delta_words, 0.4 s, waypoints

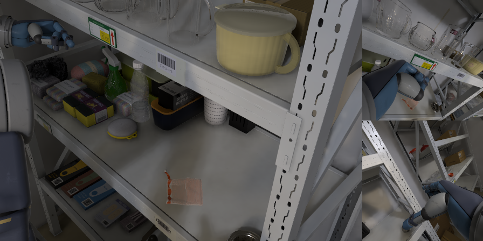R -16 520 304, 42 18 89, 91 -11 -40, 81, tips 13 -10 103, 18 89 104, 3 90 105, -11 90 102. L -223 336 711, 81 21 -55, -56 -5 -83, 0, tips 19 -38 68, 14 -43 105, 5 -36 64, -8 -34 56. Camera 779, 1 59 81, 100 -2 0

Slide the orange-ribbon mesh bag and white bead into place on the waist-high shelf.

R down 29 L down 30t499501499i500502499m500500500r500500499
